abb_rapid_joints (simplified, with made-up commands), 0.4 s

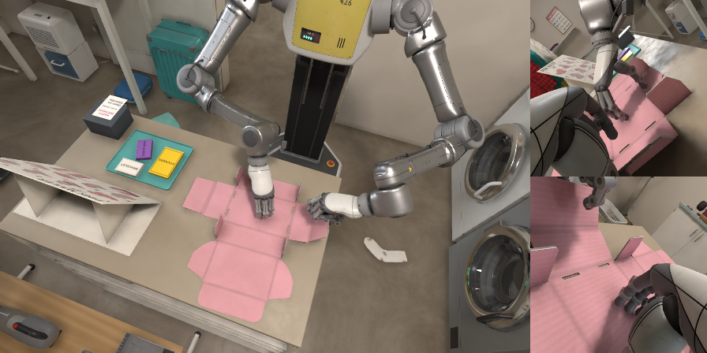R joints 41 31 -62 105 23 -67 49, 613 -24 18, 1 0 -100, 88 48 1, 80, tips 11 2 134, 25 98 135, 6 98 135, -11 100 131. L joints 38 47 -37 98 94 -59 -55, 635 162 74, 15 -23 -96, -2 97 -24, 27, tips 15 -21 122, 17 -80 124, 7 -47 80, -11 -43 72. Torso joints 763. Base. Camera 1080 91 896, -53 -14 -84, -32 94 5
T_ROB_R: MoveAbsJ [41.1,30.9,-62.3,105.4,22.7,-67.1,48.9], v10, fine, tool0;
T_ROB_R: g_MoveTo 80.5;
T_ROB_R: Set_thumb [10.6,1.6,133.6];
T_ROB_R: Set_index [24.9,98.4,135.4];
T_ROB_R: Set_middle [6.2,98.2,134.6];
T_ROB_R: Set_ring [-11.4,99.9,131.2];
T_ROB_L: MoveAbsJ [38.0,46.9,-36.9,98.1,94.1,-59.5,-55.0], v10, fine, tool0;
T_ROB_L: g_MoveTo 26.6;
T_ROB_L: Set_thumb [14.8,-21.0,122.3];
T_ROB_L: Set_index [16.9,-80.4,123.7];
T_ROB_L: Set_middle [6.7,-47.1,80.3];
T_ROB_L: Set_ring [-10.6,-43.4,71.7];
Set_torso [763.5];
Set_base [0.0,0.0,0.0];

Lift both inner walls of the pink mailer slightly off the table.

T_ROB_R: MoveAbsJ [40.6,30.7,-62.6,104.4,22.6,-66.2,48.8], v20, fine, tool0;
T_ROB_R: g_MoveTo 77.4;
T_ROB_R: Set_thumb [10.6,4.6,133.5];
T_ROB_R: Set_index [24.9,98.3,136.4];
T_ROB_R: Set_middle [6.2,98.4,135.6];
T_ROB_R: Set_ring [-11.4,100.0,131.2];
T_ROB_L: MoveAbsJ [38.5,46.6,-37.0,98.2,93.8,-59.5,-54.4], v20, fine, tool0;
T_ROB_L: g_MoveTo 25.0;
T_ROB_L: Set_thumb [15.7,-23.0,122.2];
T_ROB_L: Set_index [16.9,-80.5,123.7];
T_ROB_L: Set_middle [6.7,-47.4,80.1];
T_ROB_L: Set_ring [-10.6,-44.2,71.2];
Set_base [0.0,-0.2,0.0];
